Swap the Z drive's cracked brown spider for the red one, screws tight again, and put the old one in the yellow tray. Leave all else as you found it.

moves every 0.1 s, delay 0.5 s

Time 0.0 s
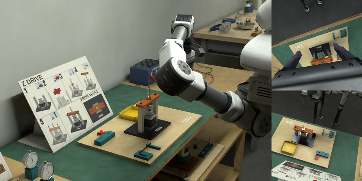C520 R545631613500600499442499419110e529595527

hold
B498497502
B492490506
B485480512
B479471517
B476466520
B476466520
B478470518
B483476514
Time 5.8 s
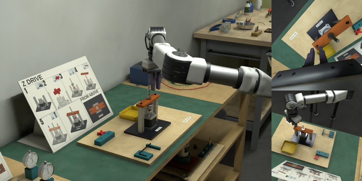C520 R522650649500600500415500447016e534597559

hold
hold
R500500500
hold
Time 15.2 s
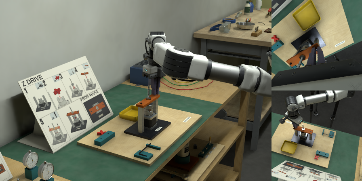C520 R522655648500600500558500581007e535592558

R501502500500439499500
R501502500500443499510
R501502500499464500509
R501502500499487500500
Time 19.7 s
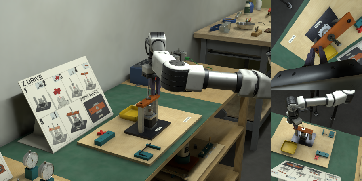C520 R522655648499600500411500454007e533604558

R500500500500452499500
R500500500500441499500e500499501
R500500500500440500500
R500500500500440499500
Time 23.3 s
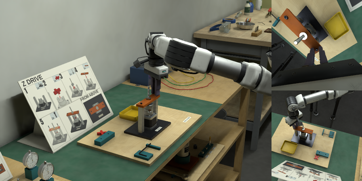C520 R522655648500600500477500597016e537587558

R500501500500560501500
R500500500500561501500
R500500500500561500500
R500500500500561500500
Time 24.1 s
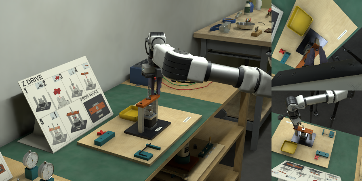C520 R522655647500600500600500501016e535596558

R500500500500561500500
R500500500500560501500
R500500500500561501500
R500500500500561501500
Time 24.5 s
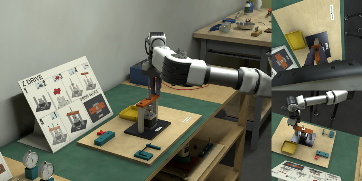C520 R522655648500600500564500423016e534599558

R500500500500561501500
R500500500499561501500
R500500500499556501500
R500500500500535500500
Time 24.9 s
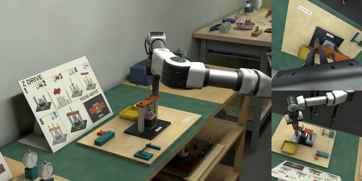C520 R522655647500600500490500400016e534602558

R500500500500513500500
hold
R500500501500500500500
hold
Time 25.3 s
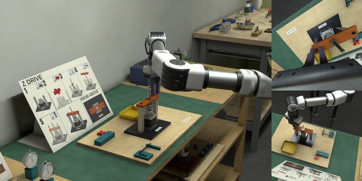C520 R522655648500600500417499444016e533604558

R500500500500500500484
hold
hold
hold
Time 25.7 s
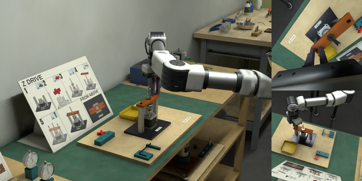C520 R522655648500600500411500454016e533604558

hold
hold
R500501500500496500500
R500501500500475500500e500501499
R500501500500453499500
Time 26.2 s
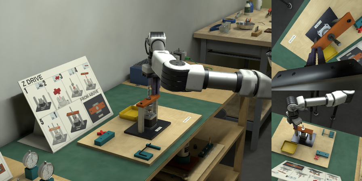C520 R522655648500600500411500454007e533604558

R500501500500442499500
R500501500500440499500
R500501500500439500500
R500501500500439499500
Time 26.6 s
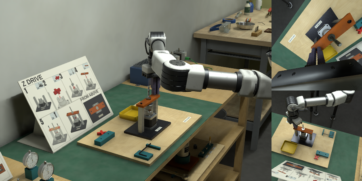C520 R522655648500600500419500441006e533604558

R500501500500439499500
R500501500500440499500e500499500
R500501500500440500500
R500501500500439499500
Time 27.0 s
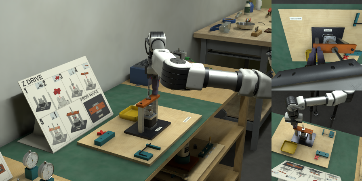C520 R522655648500600500494500400006e534602558

R500501500500439499500
R500501500500439499500
R500501500500439500500
R500501500500440500500
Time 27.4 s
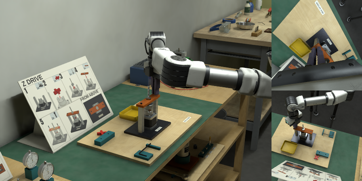C520 R522655648500600500574500432006e534600558

R500501500500440499500
R500501500500439499500
R500501500500439499500
R500501500500440500500
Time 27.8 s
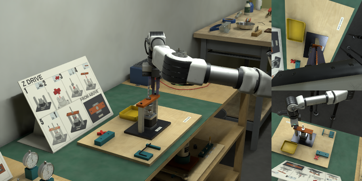C520 R522655648500600500596500527006e534597558

R500501500500440500500
R500501500500439499500
R500501500500439499500
R500501500500439499500
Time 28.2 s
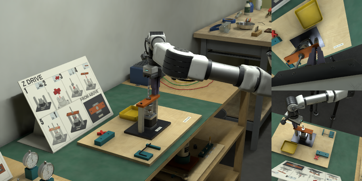C520 R522655648500600500539500592006e535592558

R500501500500440499500
R500501500500444499510e503491502
R500501500500464500500
R500502500500486500500
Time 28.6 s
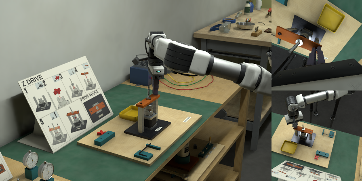C520 R522655648500600500463500593006e537587559

hold
R500500500500505500500
R500499500500526500500
R500499500500547500500
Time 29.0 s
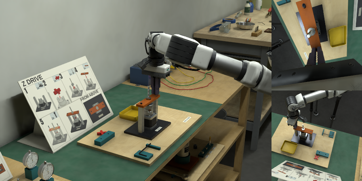C520 R522655648500600500409499541014e538583559

R500500500500558501500
R500500500500561501500
R500500500500561501500
R500500500500560501500
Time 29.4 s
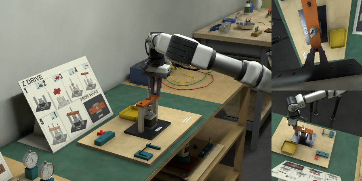C520 R522655648500600500416500555016e538584559

R500500500500561501500
R500500500500561501500
R500500500500561500500
R500500500499560500500
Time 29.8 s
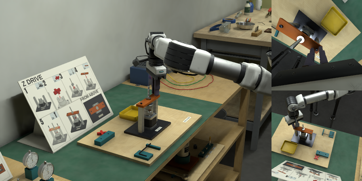C520 R522655648500600500488500599016e536589558

R500500500500560501500
R500500500500561501500
R500500500500561501500
R500500501500561500500
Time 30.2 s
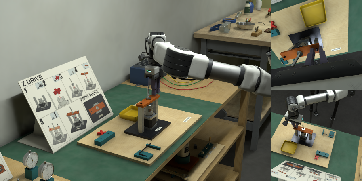C520 R522655647501600500578499563016e535594558

R500501500500561500500
R500500500500560501500
R500500500500560501500
R500500500500561501500
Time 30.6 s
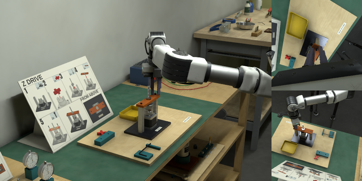C520 R522655648500600500599500490016e534597558

R500500500500561501500
R500500500499561501500e499509501
R500500500499561501500
R500500500500560500500
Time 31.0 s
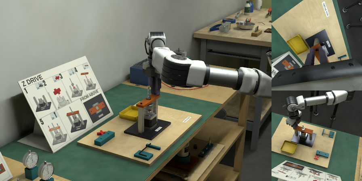C520 R522655648500600500554500416016e534600558

R500500500500560500500
R500500500500557501500
R500500500500536501500
R500500500500513500500
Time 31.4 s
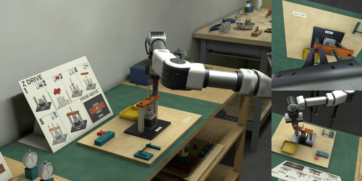C520 R522655648500600500458500409016e533603558

hold
hold
R500500500500500500484
hold
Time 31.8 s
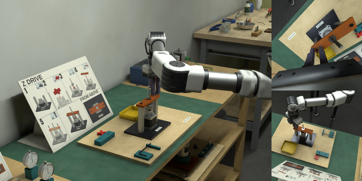C520 R522655648500600500412500452016e533605558

hold
hold
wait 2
R500500500500496500500
R500500500500476500500
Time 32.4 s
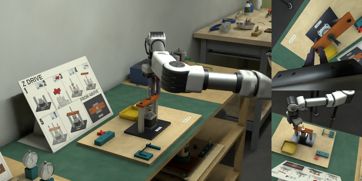C520 R522655648500600500411500454007e533605558

R500500500500455500500
R500500500500444499500
R500500500500442499500
R500500500500442499500
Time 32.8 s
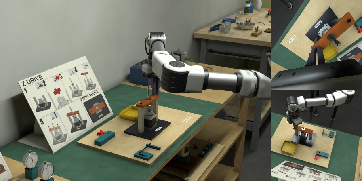C520 R522655648500600500414500448007e533605558

R500500500500442499500
R500500500500442499500e500499501
R500500500500442499500
R500500500500442499500
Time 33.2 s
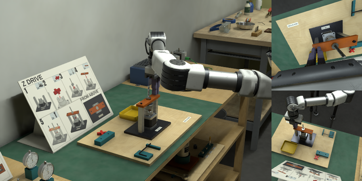C520 R522655648500600500468500405007e534603558

R500500499500441500500
R500500499500441500500
R500500499500442499500
R500500499500442499500
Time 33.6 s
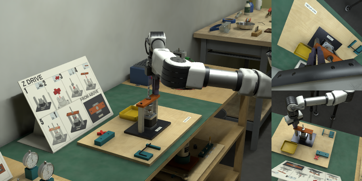C520 R522655648500600500551500414007e534601558

R500500499500442499500
R500500499500442499500
R500500499500442499500
R500500499499442499500
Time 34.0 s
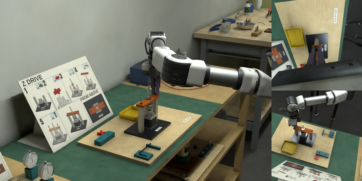C520 R522655648500600500598500483007e534598558

R500500499499442499500
R500500500500441499500
R500500500500441500500
R500500500500442500500
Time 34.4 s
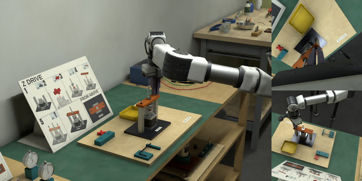C520 R522655648500600501577499563007e535595558

R501500500500446499510e502492501
R500500500500466499500
R500500500500487500500
hold
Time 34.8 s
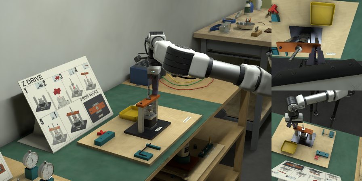C520 R522655648500600500502500600007e536590558

hold
hold
hold
hold
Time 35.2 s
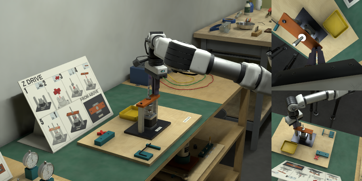C520 R522655648500600500452500588007e537587558

R500495500500523500500
R501490499500545500500
R503491495500554501500
R505497490500555501500
R505500486500555500500
R505500484499554500500
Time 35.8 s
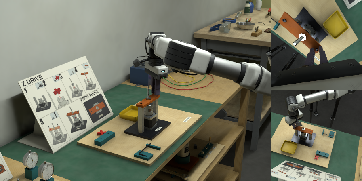C520 R522654648500600500455500589017e537588558

R504500482500554501500
R503500481500555501500
R501500480500555500500
R499500481500555500500
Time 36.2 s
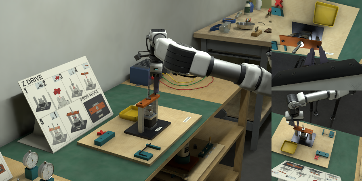C520 R524652644500600500542500591017e536591554

R497501482500555501500
R495500482499555501500
R491500484499554500500e501513487
R488500486499554500500
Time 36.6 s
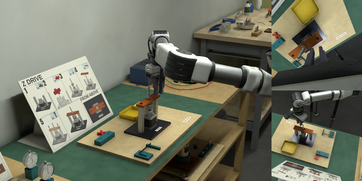C520 R525651636500600500594500533017e536594546

R486500488500555500500
R484500489500555501500
R483500491500555501500
R482500493500555501500
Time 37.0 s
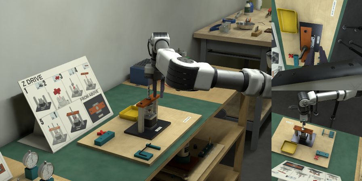C520 R523651629500600500593500463017e537599539

R482500494499555501500
R483500496499555501500
R485502498500555500500
R487503499500551500500
